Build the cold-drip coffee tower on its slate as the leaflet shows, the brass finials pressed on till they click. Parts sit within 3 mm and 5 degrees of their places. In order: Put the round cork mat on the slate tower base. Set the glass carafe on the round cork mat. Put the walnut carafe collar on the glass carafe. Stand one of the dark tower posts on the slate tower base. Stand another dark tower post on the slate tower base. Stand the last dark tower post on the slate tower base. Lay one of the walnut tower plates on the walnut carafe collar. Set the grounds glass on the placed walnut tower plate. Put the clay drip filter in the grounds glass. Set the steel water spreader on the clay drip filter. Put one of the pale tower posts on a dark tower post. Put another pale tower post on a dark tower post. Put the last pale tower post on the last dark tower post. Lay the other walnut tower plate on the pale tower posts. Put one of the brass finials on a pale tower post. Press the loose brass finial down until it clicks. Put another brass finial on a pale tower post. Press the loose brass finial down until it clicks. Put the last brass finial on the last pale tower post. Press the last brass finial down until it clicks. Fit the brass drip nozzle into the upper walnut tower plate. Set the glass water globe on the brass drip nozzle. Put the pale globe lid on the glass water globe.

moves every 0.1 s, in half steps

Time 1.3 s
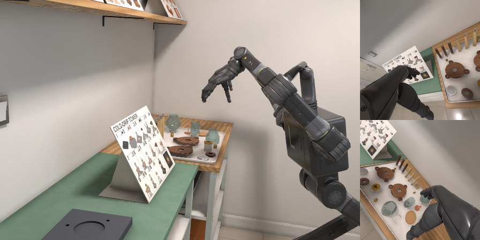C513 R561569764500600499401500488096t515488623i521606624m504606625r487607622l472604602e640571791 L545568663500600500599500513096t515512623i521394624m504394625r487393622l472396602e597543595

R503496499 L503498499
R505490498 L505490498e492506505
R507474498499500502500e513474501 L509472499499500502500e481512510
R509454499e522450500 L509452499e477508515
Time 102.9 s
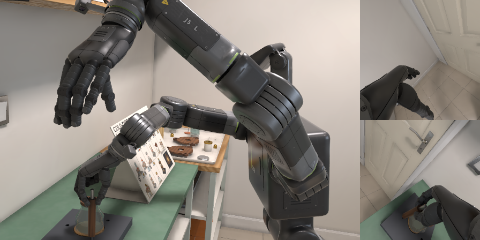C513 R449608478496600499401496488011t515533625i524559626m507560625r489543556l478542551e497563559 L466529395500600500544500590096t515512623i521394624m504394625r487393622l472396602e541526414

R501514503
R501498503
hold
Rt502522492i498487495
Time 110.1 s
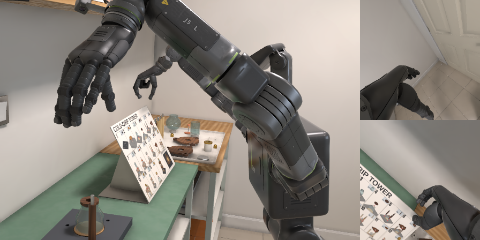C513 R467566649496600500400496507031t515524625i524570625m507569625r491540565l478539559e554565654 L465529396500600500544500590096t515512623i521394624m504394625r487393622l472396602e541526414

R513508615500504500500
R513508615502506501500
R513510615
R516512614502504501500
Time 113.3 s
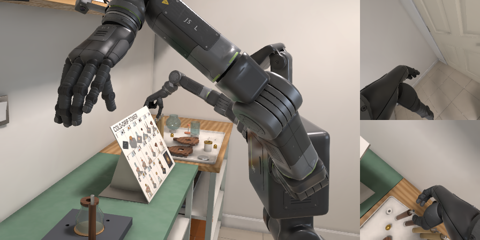C513 R472600702496600501401496513031t515524625i524570625m507569625r491540565l478539559e557573656 L465529396500600500544500590096t515512623i521394624m504394625r487393622l472396602e541526414

R501530496
R501536496
R501538496
R503534499
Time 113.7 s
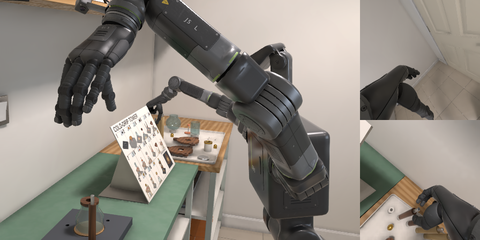C513 R472607702497600501401497513031t515524625i524570625m507569625r491540565l478539559e560574657 L465529396500600500544500590096t515512623i521394624m504394625r487393622l472396602e541526414

R503528499
R503522499t500504500i500497500m499497500
R501512496t500506500i500495500m499495500
R501506496t500506500i500495500m500495500
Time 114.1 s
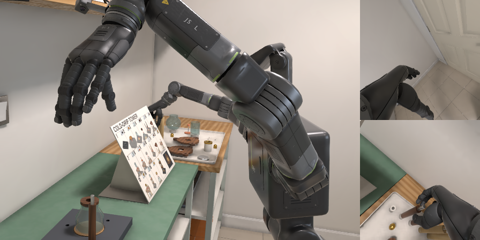C513 R472612702497600501401497513025t515527625i524567626m506566625r491540565l478539559e561575657 L465529396500600500544500590096t515512623i521394624m504394625r487393622l472396602e541526414

Rt500505500i500495500m500495500
Rt500505500i500495500m500495500
Rt500505500i500495500m500495500
Rt500501500i500494500m500495500
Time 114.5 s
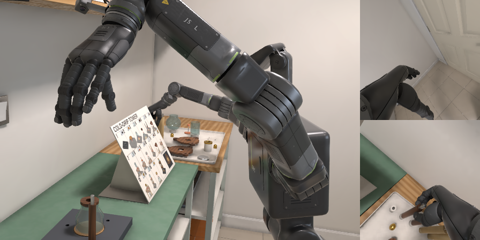C513 R472613702496600501401496513015t515532625i524562626m506561626r491540565l478539559e561576657 L465529396500600500544500590096t515512623i521394624m504394625r487393622l472396602e541526414

Rt500503499i500498499m500499499
Rt501511496i499496498m500497498r499500499l500501499
Rt502521493i498493497m500494497r499500497l501501498
Rt502523492i498489497m499491496r500500497l501501497
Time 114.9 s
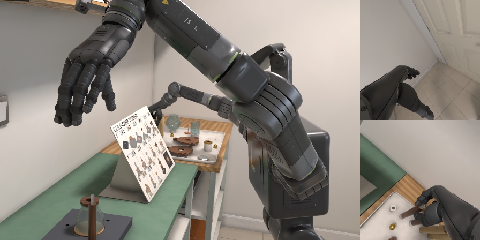C513 R472613702497600501401496513012t515534624i524562625m506560625r490540564l479539558e561576657 L465529396500600500544500590096t515512623i521394624m504394625r487393622l472396602e541526414

Ri498488496m499490496r500500497
R503490499r500500497l501500498
R503478499r500500497l500500498
R501460498l500500498
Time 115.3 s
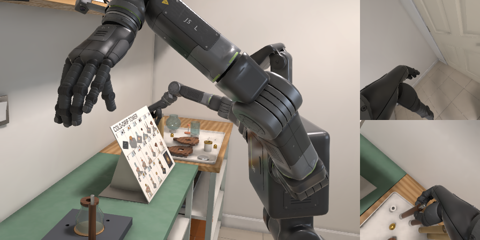C513 R472612702496600501401496513011t515534624i524561626m506559625r490540561l479540555e561575657 L465529396500600500544500590096t515512623i521394624m504394625r487393622l472396602e541526414

R501444498r500501497l500500498
R495430490
R485416477r500501498l500501498
R470416456
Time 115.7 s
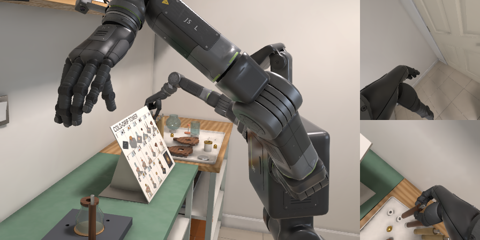C513 R471599700496600500401496513011t515534624i524561626m506559625r490541558l479540553e557573656 L466529396500600500544501590096t515512623i521394624m504394625r487393622l472396602e541526414

R453428434e466472489 Le500500500
R439446418m500492496r500501499l500501499
R433460412
R430474409
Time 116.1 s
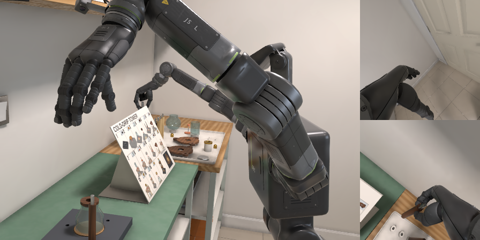C513 R459587685497600501401496513011t515534624i524561626m506559625r490542557l478542551e550568654 L465529396500600500544500590096t515512623i521394624m504394625r487393622l472396602e541526414

R429480406t502520492r499501499
R430484404
R433484403
R434486399499500502500e452484475
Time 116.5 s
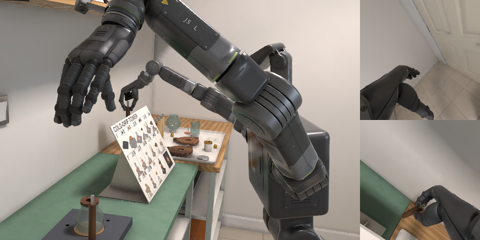C513 R444584666497600501401497513011t515534624i524561626m506559625r490543556l478542551e540566649 L465529396500600500544501590096t515512623i521394624m504394625r487393622l472396602e541526414

R440486400e453484473
R446486397e453482471
R449488394e453484467
R455486390e455482467
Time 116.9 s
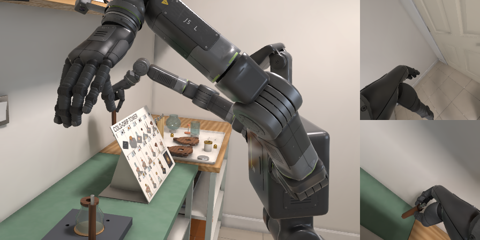C513 R432582645496600501401496513011t515534624i524561626m506559625r490543556l478542551e531562643 L465529396500600500544500590096t515512623i521394624m504394625r487393622l472396602e541526414

R464486389
R471486388
R476486385
R484488382
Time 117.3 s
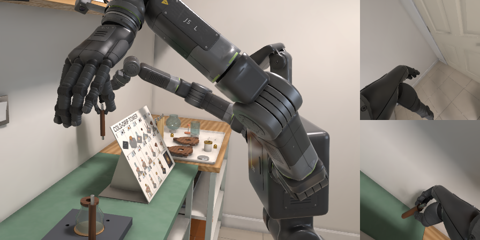C513 R425580622496600501401496514011t515534624i524561626m506559625r490543556l478542551e523560636 L465529396500600500544500590096t515512623i521394624m504394625r487393622l472396602e541526414

R490486382e465482463
R496486385e468480460
R499486382e470476456
R505490382
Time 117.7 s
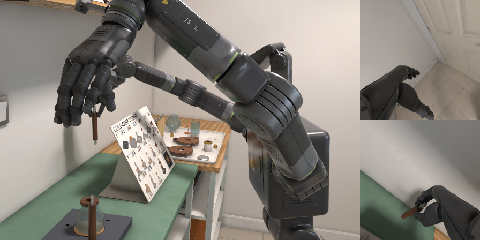C513 R423578598496600501401496514011t515534624i524561626m506559625r490543556l478542551e516556628 L465529396500600500544500590096t515512623i521394624m504394625r487393622l472396602e541526414

R506488384
R505484382
R506486384
R507488383e467478431
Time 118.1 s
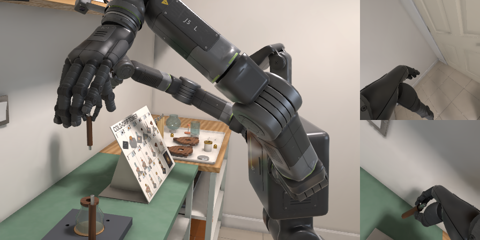C513 R423576574496600501401496514011t515534624i524561626m506559625r490543556l478542551e509553617 L465529395500600500544500590096t515512623i521394624m504394625r487393622l472396602e541526414

R505488382e471476426
R505488384e473476421
R506490386
R506486386
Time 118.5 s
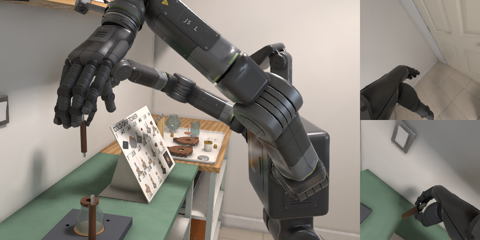C513 R424574550497600501401497514011t515534624i524561626m506559625r490543556l478542551e504548602 L465529395500600500544500590096t515512623i521394624m504394625r487393622l472396602e541526414

R506486384
R506488386
R506492384
R506498384t501520493i498487495e498496390
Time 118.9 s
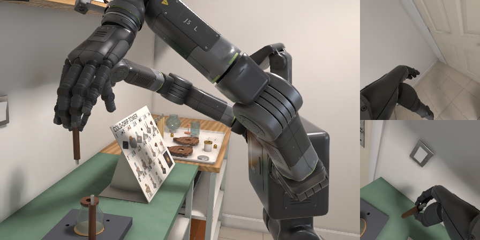C513 R425572525497600501401497513011t515534624i524561626m506559625r490543556l478542551e500546581 L465529395500600500544500590096t515512623i521394624m504394625r487393622l472396602e541526414

R506506386e506498386
R506520391
R505538403
R504564429
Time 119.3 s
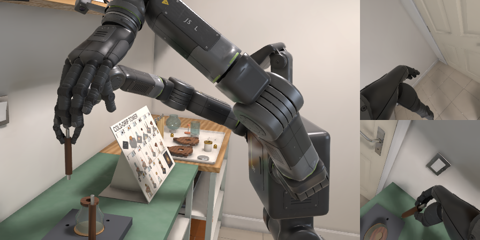C513 R426577502497600501401497513011t514534624i524560625m506559625r490543556l478542551e501548559 L466529395500600500544500590096t515512623i521394624m504394625r487393622l472396602e541526414

R504586463
R502598490
R502598501e484546519
R503582503t504520493e488536515
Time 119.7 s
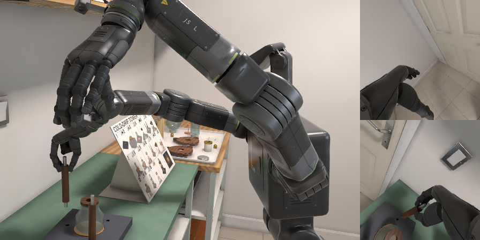C513 R425596497497600501401497514011t514534624i524560625m506559625r490543556l478542551e498557558 L465529396500600500544500590096t515512623i521394624m504394625r487393622l472396602e541526414

R504558501t504518494i497489496m500493497e493524506
R504532501t503515495i497491497m500495498
R504516501
R503508503
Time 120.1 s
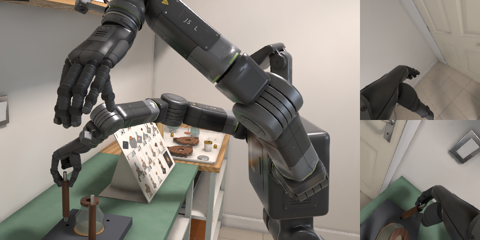C513 R426605497496600501401496514011t515534624i523561625m506559625r490543556l478542551e497561560 L466529395500600500544500590096t515512623i521394624m504394625r487393622l472396602e541526414

Rt502516495
hold
hold
Rt502517494i499489496m500494497
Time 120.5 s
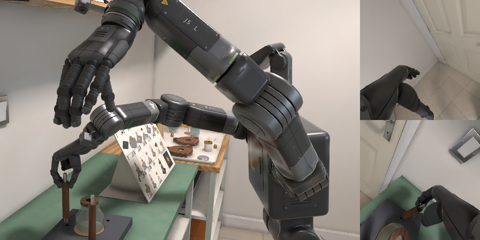C513 R426606497497600501401497514011t515534624i523561625m506559625r490543556l478542551e497561560 L465529395500600500544500590096t515512623i521394624m504394625r487393622l472396602e541526414

Rt502518494
hold
Ri497489496
R502498505
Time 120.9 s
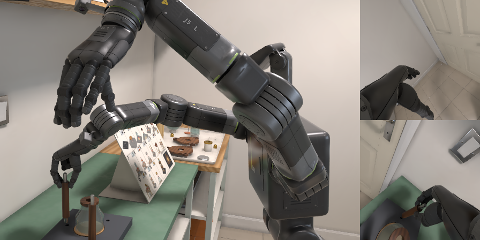C513 R426606497497600501401497514011t515534624i524561625m506559625r490543556l478542551e497561560 L465529395500600500544500590096t515512623i521394624m504394625r487393622l472396602e541526414

hold
hold
Rt502519493
Ri499488496m500493497
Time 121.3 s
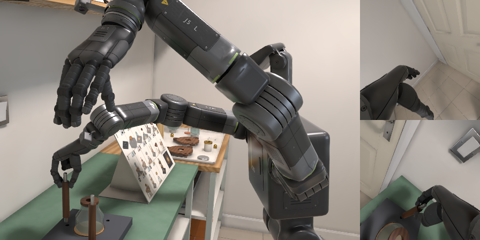C513 R426606497497600501401496514011t515534624i523561625m506559625r490543556l478542551e497561561 L465529395500600500544500590096t515512623i521394624m504394625r487393622l472396602e541526414

Rt503520493
Ri498487495
hold
hold
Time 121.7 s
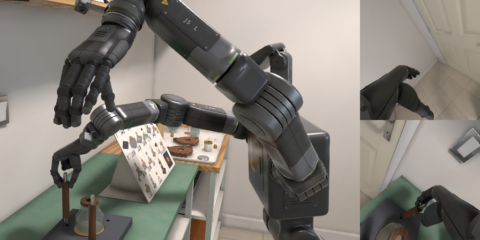C513 R426606497497600501401497514011t515534624i524561625m506559625r490543556l478542551e497561561 L465529395500600500544500590096t515512623i521394624m504394625r487393622l472396602e541526414

R504498501
R506502502
R506506502
R506506502
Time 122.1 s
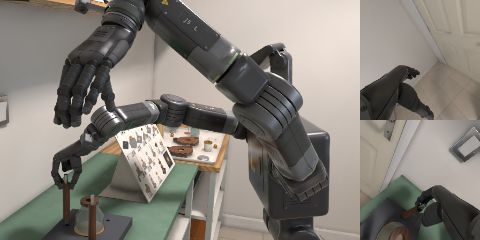C513 R426607497497600501401497514011t515534624i524561625m506559625r490543556l478542551e497562561 L465529395500600500544500590096t515512623i521394624m504394625r487393622l472396602e541526414

R506506502
R504506501
R503506503e498516499
R501506503e497520497
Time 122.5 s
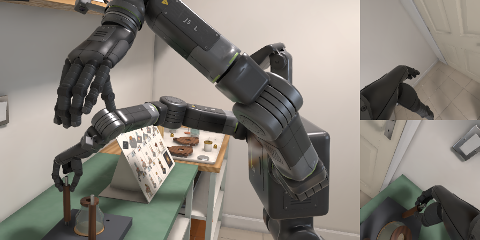C513 R427609497497600501401496514011t515534624i524561625m506559625r490543556l478542551e497563561 L465529395500600500544500590096t515512623i521394624m504394625r487393622l472396602e541526414

R503508503e496520499
R502510501e500510496
R501510503e500506496
R504508501e500506496
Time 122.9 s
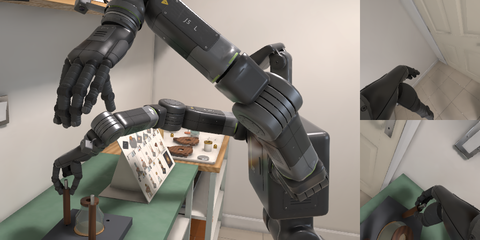C513 R426611497497600501401497514011t515534624i524561625m506559625r490543556l478542551e496565561 L465529395500600500544500590096t515512623i521394624m504394625r487393622l472396602e541526414

R503508503
R503504503
R501502503
hold
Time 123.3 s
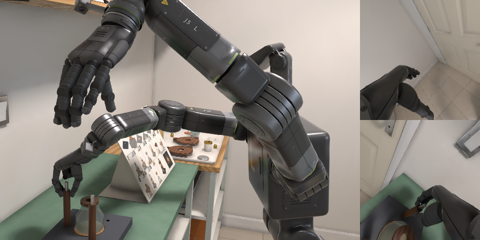C513 R426613497497600501401496514011t515534624i524561625m506559625r490543556l478542551e496567562 L465529395500600500544500590096t515512623i521394624m504394625r487393622l472396602e541526414

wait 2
Rt501511497i499493498m500496499
R504494501t500501500i500499500m500499500
Rt500499500i500501500m500501500
Rt500499500i500502500m500502500
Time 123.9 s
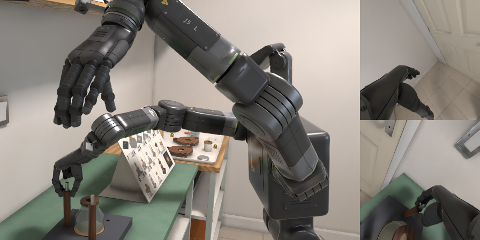C513 R427612497497600501401496514014t515532625i524562626m506559625r490543556l478542551e496566562 L465529395500600500544500590096t515512623i521394624m504394625r487393622l472396602e541526414

Rt500499500i500502500m500503500
Rt500498500i500503500m500503500
Rt500495500i499504500m500505500r500500503l501498502
Rt500496500i499503500r500499504l501498503
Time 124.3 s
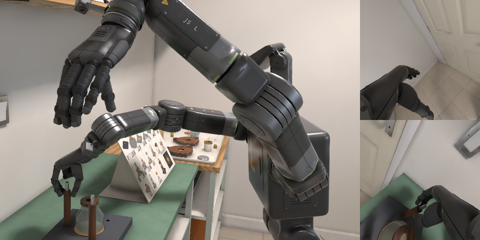C513 R427612497497600501401496514020t515529625i524565626m506563625r490542557l478541552e496566562 L465529395500600500544500590096t515512623i521394624m504394625r487393622l472396602e541526414

R501490503r500498507l501498506
R501478503
R503456503r500501503
R503434503t500501500i500499500r500500502l500500502
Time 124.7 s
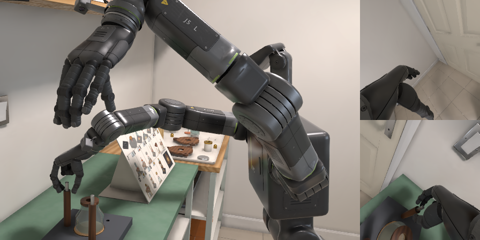C513 R426608497497600501401497514024t515527625i523567626m506566625r490541563l479539557e496565561 L465529395500600500544500590096t515512623i521394624m504394625r487393622l472396602e541526414

R501412503t500497500i500503500m500504500r500500502l500500502
R502396501r500499502
R505390510
R507392526e517444500
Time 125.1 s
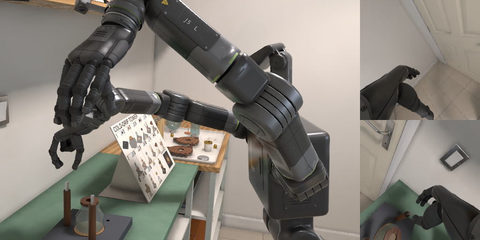C513 R427589498497600501401497513030t514524625i523570626m506570625r490540566l478539559e499556558 L465529395500600500544500590096t515512623i521394624m504394625r487393622l472396602e541526414

R513404550500502500500
R518422576
R522440597500504500500
R523452606
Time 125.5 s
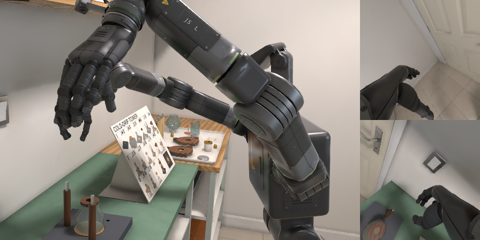C513 R429572511496600501401496515031t514524625i523570626m506570625r490540566l478539559e500547571 L466529395500600500544500590096t515512623i521394624m504394625r487393622l472396602e541526414

R526460609500504500500e508480600
R528468610e514486602
R527472612501504498500e520490598
R525474611499504497500
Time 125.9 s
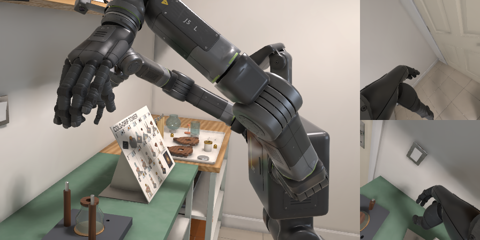C513 R434565533496600501402496517031t514524625i523570626m506570625r490540566l478539559e503544592 L465529395500600500544500590096t515512623i521394624m504394625r487393622l472396602e541526414

R527476613501504498500
R527476613500504500500
R527476613500504500500
R525476611500504500500e539502577
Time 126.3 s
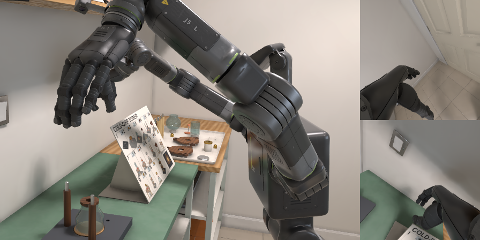C513 R440561556496600501402496520031t514524625i523570626m506570625r490540566l478539559e509545611 L465529395500600500544500590096t515512623i521394624m504394625r487393622l472396602e541526414

R525478611501504498500
R527478612501504498500
R527482612501504498500
R525484611500504500500
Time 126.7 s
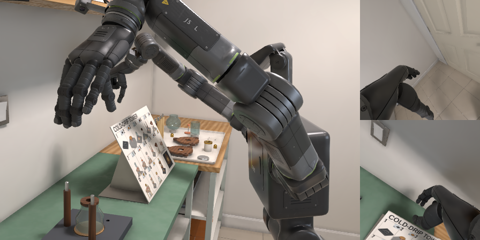C513 R445557579496600501403496523031t514524625i523570626m506570625r490540566l478539559e517547625 L466529395500600500544500590096t515512623i521394624m504394625r487393622l472396602e541526414

R525488613500504500500e550514560
R527492613500504500500
R527496613500504500500
R527500612500504500500
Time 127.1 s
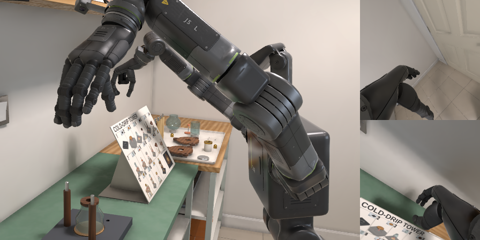C513 R450555602496600501403496526031t514524625i523570626m506570625r490540566l478539559e528551637 L466529396500600500544500590096t515512623i521394624m504394625r487393622l472396602e541526414

R527504612500504500500
R525508611500504500500
R525510613500504500500e550520537
R525514611501504498500
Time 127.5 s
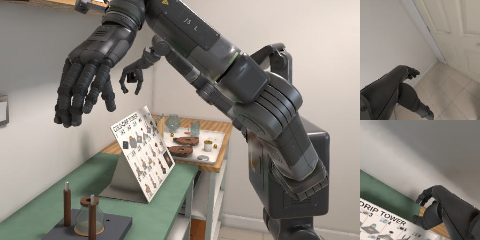C513 R455557625496600500404496528031t514524625i523570626m506570625r490540566l478539559e538556646 L465529396500600500544500590096t515512623i521394624m504394625r487393622l472396602e541526414

R526518609500504500500
R526522609502504501500
R526524609502504501500
R526526609500504500500
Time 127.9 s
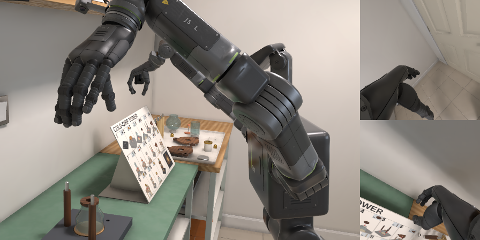C513 R460562648496600501405496531031t514524625i523570626m506570625r490540566l478539559e546562651 L465529396500600500544500590096t515512623i521394624m504394625r487393622l472396602e541526414

R526526609500504500500
R527526607502504501500
R527524607502504501500
R527526607500504500500
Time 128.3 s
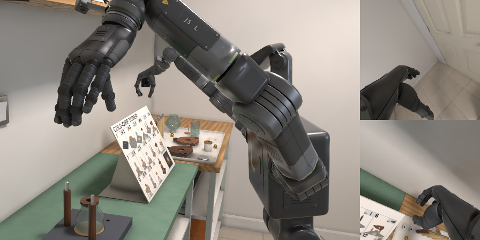C513 R465568670497600501406496533031t514524625i523570626m506570625r490540566l478539559e552566654 L465529396500600500544500590096t515512623i521394624m504394625r487393622l472396602e541526414

R525526606500504500500
R525528606502504501500e510500502
R526534605502504501500
R527538603502504501500
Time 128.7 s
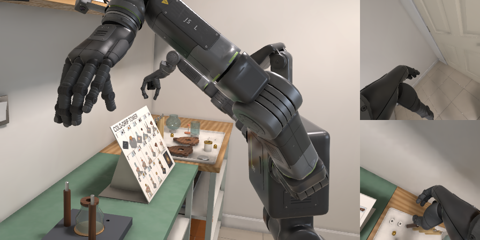C513 R470574693497600501407497536031t514524625i523570626m506570625r490540566l478539559e554566655 L465529396500600500544500590096t515512623i521394624m504394625r487393622l472396602e541526414

R524548597502504501500
R523556590502504501500
R518568574
R513574550502502501500
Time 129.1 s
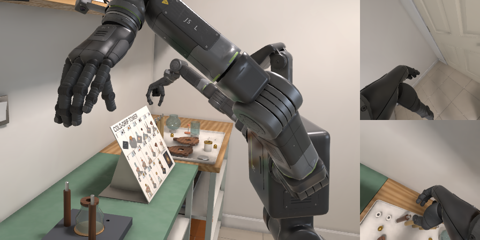C513 R474587712497600501407497538031t514524625i523570626m506570625r490540566l478539559e550567654 L465529396500600500544500590096t515512623i521394624m504394625r487393622l472396602e541526414

R508564524
R505548508
R503528499
R501514496
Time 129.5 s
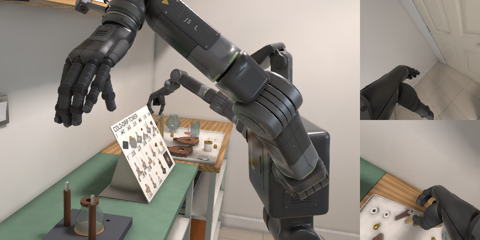C513 R475598715497600501408496538031t514524625i523570626m506570625r490540566l478539559e553571655 L466529396500600500544500590096t515512623i521394624m504394625r487393622l472396602e541526414

R501504498
R501500498
hold
hold
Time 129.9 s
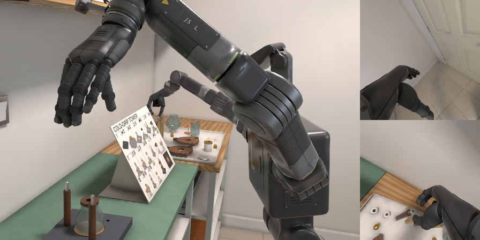C513 R475599715496600501408496538031t514524625i523570626m506570625r490540566l478539559e553571655 L465529396500600500544500590096t515512623i521394624m504394625r487393622l472396602e541526414

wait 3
R502496494
hold
R502496494
hold
